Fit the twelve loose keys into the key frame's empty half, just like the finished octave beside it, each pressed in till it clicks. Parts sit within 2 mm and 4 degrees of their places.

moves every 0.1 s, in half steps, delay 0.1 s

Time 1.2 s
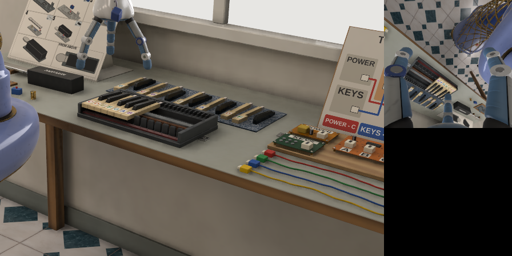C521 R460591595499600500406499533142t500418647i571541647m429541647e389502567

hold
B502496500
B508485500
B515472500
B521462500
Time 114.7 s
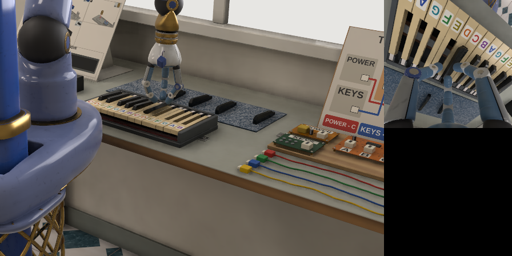C521 R486634661496600494417501556025t500479647i517511647m483510646e432514646

R498514499
R497514500m499501501
R499512502
R500512500
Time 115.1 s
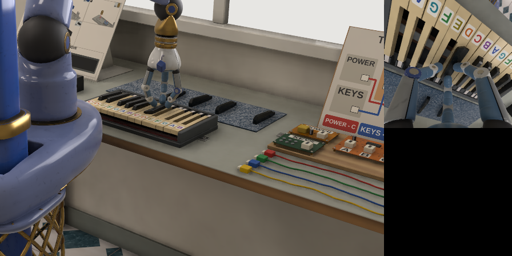C521 R486636661496600494417501556024t500479647i517511647m484509645e433515648

Rm497502503
R498510499m496503503
Rm495503504
Ri501500501m494504504
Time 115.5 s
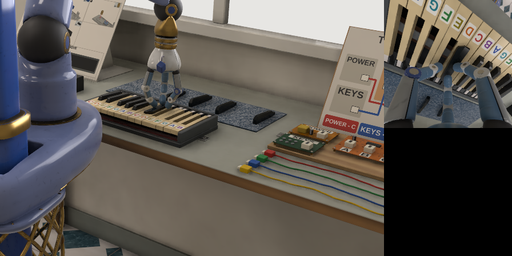C521 R486637661497600494417501556023t500479647i517510646m485508644e434515648

Rm494504505
Rm493505505
R497514497497500500500m492506505
R497516495
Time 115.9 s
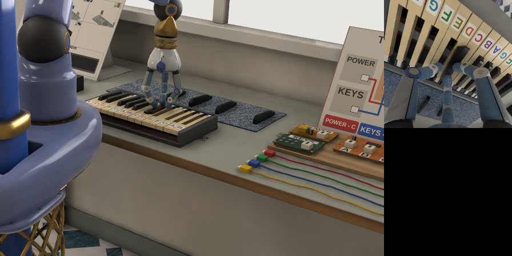C521 R486637661497600494417501556022t500479647i517510646m485508645e434515648

R497518495m491507506
R497520497496500502500i502501501m491507506
Rm490508506
Ri503502502
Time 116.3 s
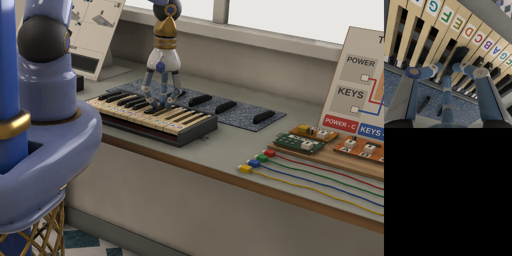C521 R486637661497600494417501556022t500479647i517509646m485508644e433515648

Rm489510507
Rm488510507
R497516497i504503502m487510507
R497504497m486511507
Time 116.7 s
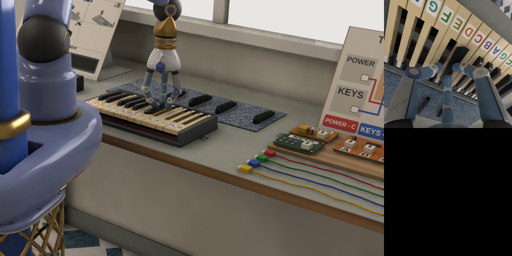C521 R485637661497600494417501556021t500479647i516509646m486508644e433516648

R497492497m485511508
R498486499i501501501m486511507
R500484500i499499499
R502486501i498499499m498501500
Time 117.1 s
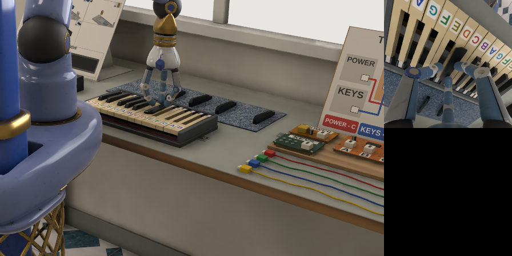C521 R485635660497600493417501556033t500479647i520512648m475516651e432514646

R500488500m508494496
Rm510492495
R500498500
Rm504497498
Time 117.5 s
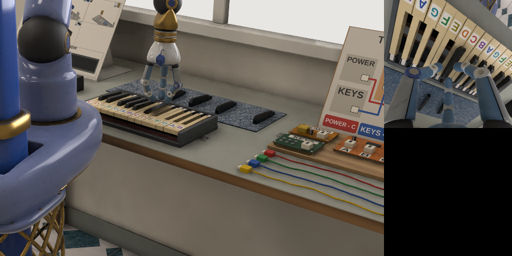C521 R485632660497600492417501556029t500479647i518511647m478514649e432513645

hold
Rm501499499
hold
R499500502t500498500i502501500m498501500
R496498502t500492500i506504500m493504500
R493498502t500491500i507504500m492505500
